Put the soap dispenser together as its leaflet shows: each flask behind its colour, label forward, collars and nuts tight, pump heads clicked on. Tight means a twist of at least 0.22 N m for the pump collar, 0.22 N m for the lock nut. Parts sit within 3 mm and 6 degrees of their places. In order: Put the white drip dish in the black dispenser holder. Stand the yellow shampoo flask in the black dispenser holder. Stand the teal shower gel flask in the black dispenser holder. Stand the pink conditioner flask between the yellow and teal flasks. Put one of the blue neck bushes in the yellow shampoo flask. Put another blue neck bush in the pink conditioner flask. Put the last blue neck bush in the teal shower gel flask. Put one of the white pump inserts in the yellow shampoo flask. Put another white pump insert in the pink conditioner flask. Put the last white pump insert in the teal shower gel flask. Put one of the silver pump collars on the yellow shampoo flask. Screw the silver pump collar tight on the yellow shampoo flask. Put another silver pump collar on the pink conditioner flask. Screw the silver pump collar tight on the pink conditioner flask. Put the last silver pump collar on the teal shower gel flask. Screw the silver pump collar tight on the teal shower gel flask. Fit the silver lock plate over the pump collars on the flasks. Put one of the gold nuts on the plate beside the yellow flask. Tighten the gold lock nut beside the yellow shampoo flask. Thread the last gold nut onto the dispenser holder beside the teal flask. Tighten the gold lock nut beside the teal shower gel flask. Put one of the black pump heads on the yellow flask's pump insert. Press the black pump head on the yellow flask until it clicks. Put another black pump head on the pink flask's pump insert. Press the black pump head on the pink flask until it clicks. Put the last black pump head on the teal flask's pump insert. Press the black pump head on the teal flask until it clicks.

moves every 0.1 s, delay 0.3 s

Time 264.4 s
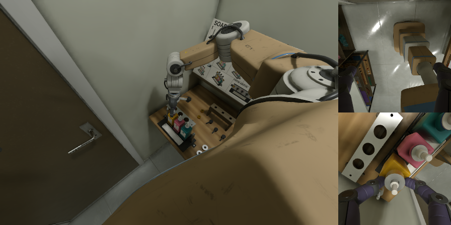C555 R505648353500600500466500406029t500478645i500522646e549549348 L403556254512598486577500564126t500575646i500426647e400483208 E460555

R500499498500560500500
R500499498500559500500
R500499498500560500500
R501499498500546500500
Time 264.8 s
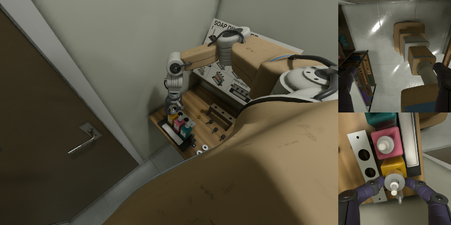C555 R505648353500600500406500467028t500477645i500522646e551552348 L403556254512598486577500564126t500575646i500426647e400483208 E460555

R501498499500523500500
hold
hold
R500499498t500509497i500487496
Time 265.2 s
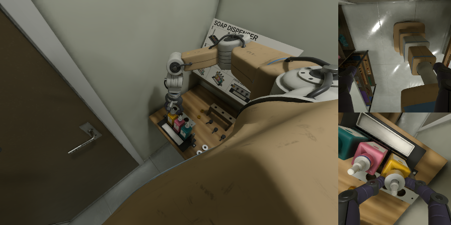C555 R505648353500600500408500540028t500477645i500522646e552556347 L403556254512598486577500564126t500575646i500426647e400483208 E460555

R500499498500494500500t500503499i500496499
R500498498500474500500t500499500i500501500e493493502
R500498498501453500500t500497500i500503500
R500498499501443500500i500502500
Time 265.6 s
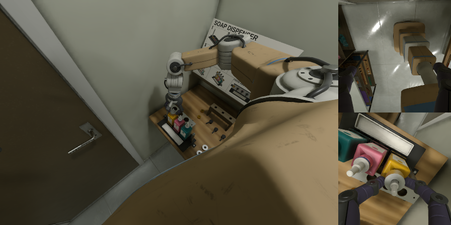C555 R505649353500600500408500540029t500477645i500522646e552556347 L403556254512598486577500564126t500575646i500426647e400483208 E460555

R500498499500440500500
R500499499500440500500
R500499499500440500500t500499500i500501500
R500498498500442500500e492489502
